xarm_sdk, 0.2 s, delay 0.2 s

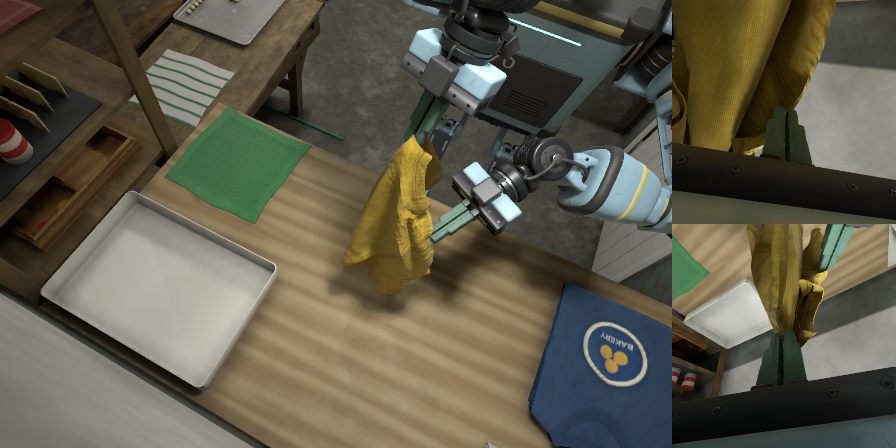R 562 -89 522, 38 -12 -92, 29 96 0, 2. L 594 -5 359, 82 -48 -31, 50 86 0, 2. Base. Camera 961 -24 991, -43 -18 -89, -47 88 4
right.set_servo_cartesian([562.2, -88.5, 522.4, -179.7, 23.6, 163.3])
right.set_gripper_position(19)
left.set_servo_cartesian([593.6, -4.6, 358.8, -179.6, 72.0, 150.1])
left.set_gripper_position(14)
base.move(0.0, 0.0, 0.0)

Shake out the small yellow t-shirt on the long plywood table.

right.set_servo_cartesian([560.7, -90.0, 517.9, -178.1, 24.6, 179.5])
right.set_gripper_position(24)
left.set_servo_cartesian([589.1, 16.6, 373.4, -184.4, 66.6, 139.1])
left.set_gripper_position(0)
